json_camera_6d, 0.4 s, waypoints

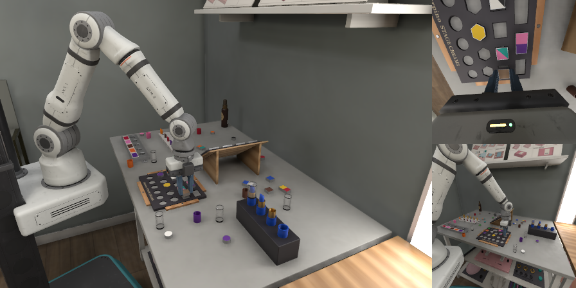R -102 153 979, -1 92 40, 90 -16 40, 23. Base. Camera 567, 1 -92 -40
{"arm": {"position": [-0.102, 0.153, 0.979], "rotation": [-0.429, -0.362, 0.827, 0.903, -0.165, 0.396], "gripper": 0.023}, "base": [0.000, 0.000, 0.000]}

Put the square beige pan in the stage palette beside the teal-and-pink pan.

{"arm": {"position": [-0.101, 0.155, 0.981], "rotation": [-0.429, -0.362, 0.828, 0.903, -0.165, 0.396], "gripper": 0.020}, "base": [0.000, 0.000, -0.001]}
